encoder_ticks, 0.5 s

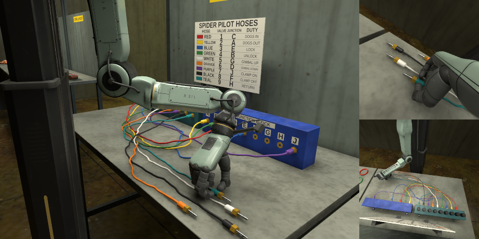R joints 21 -4 89 -29 -104 135, 323 -216 2, 10 -11 -99, -91 -41 -5, 8, tips 22 37 128, 24 75 130, 8 53 89, -14 48 79. Torso joints 814. Base. Camera 69 -822 415, 24 93 -29, 97 -25 0
2286,2006,3057,1713,864,3588,8,22,37,128,24,75,130,8,53,89,-14,48,79,814,0,0,2048

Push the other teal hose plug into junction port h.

2284,2011,3046,1715,863,3598,5,22,42,128,24,77,130,8,53,89,-14,48,79,813,0,0,2048
